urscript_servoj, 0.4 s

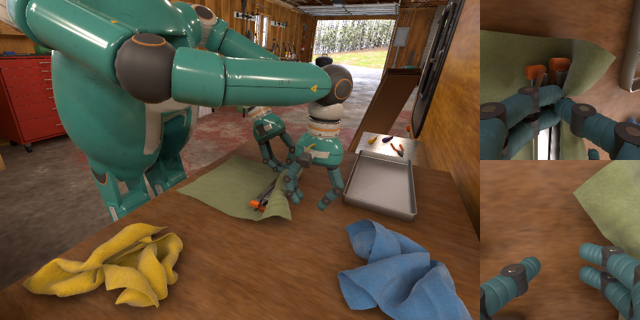R joints 79 20 -63 58 71 -88 -129, 543 -32 841, -1 0 -100, -100 -1 1, 35, tips 0 -27 145, 12 25 147, -12 25 146. L joints 60 40 -70 120 -152 91 89, 443 82 844, 56 0 -83, 83 2 56, 0, tips 0 4 141, 12 -7 144, -12 -6 144. Torso joints 484. Base. Camera 655 -511 1138, -47 78 -41, 85 53 3
servoj([1.3754, 0.3537, -1.1034, 1.0175, 1.2461, -1.5345, -2.2589]) # right
rq_move(185) # right
set_thumb([0.000, -0.027, 0.145]) # right
set_index([0.012, 0.025, 0.147]) # right
set_middle([-0.012, 0.025, 0.146]) # right
servoj([1.0481, 0.7052, -1.2204, 2.1016, -2.6612, 1.5801, 1.5502]) # left
rq_move(255) # left
set_thumb([0.000, 0.004, 0.141]) # left
set_index([0.012, -0.007, 0.144]) # left
set_middle([-0.012, -0.006, 0.144]) # left
set_torso([0.484])
set_base([0.000, 0.000, 0.0000])

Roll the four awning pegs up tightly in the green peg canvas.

servoj([1.3669, 0.3372, -1.0919, 0.9862, 1.2922, -1.5835, -2.2806]) # right
rq_move(166) # right
set_thumb([0.000, -0.032, 0.145]) # right
set_index([0.012, 0.031, 0.147]) # right
set_middle([-0.012, 0.031, 0.146]) # right
set_thumb([0.000, -0.007, 0.135]) # left
set_index([0.012, 0.004, 0.140]) # left
set_middle([-0.012, 0.004, 0.139]) # left
